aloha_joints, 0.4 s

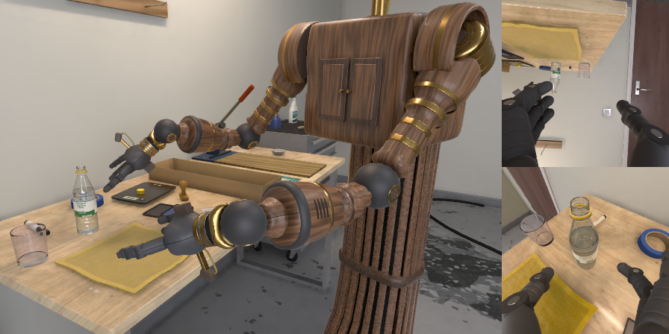R joints 5 37 101 10 -62 126, 622 -510 160, 68 -33 -66, -44 -90 0, 94, tips 0 -57 145, 23 102 129, 0 55 146, -23 102 129. L joints 33 -8 62 -122 69 15, 710 -37 174, 33 -87 -37, 93 36 0, 94, tips 0 57 145, 23 -55 146, 0 -55 147, -23 -55 147. Torso joints 910. Camera 967 584 499, -62 -74 -26, -77 64 1
[0.577, -0.131, 1.080, -2.131, 1.212, 0.256, 0.75, 0.000, 0.057, 0.145, 0.023, -0.055, 0.146, 0.000, -0.055, 0.147, -0.023, -0.055, 0.147, 0.086, 0.641, 1.755, 0.181, -1.088, 2.203, 0.75, 0.000, -0.057, 0.145, 0.023, 0.102, 0.129, 0.000, 0.055, 0.146, -0.023, 0.102, 0.129, 0.910]

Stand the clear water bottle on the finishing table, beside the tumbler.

done
